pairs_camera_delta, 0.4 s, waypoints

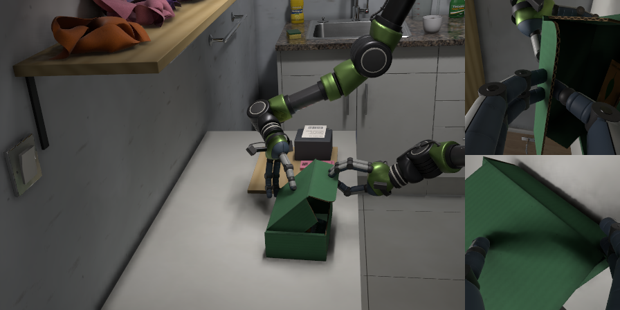R 135 92 1538, 12 98 -18, -30 21 93, 126, tips 0 -71 146, 12 71 147, -12 74 146. L 263 50 1471, -98 -11 19, -2 91 42, 0, tips 0 13 144, 12 -2 145, -12 -2 144. Base. Camera 822, -8 -91 -40

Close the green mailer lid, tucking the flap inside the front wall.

R: position x=+2 y=+1 z=+1 rotation rx=+0.2 ry=+0.1 rz=-0.4 grip=-1 thumb thumb_x=+0 thumb_y=-2 thumb_z=-1 index index_x=+0 index_y=+0 index_z=+0 middle middle_x=+0 middle_y=-6 middle_z=+2 | L: position x=-11 y=+19 z=+12 rotation rx=+0.0 ry=+0.1 rz=-0.2 thumb thumb_x=+0 thumb_y=-12 thumb_z=-6 index index_x=+0 index_y=+10 index_z=-6 middle middle_x=+0 middle_y=+9 middle_z=-4 | base forward=+0 left=+0 turn_left=+0.0
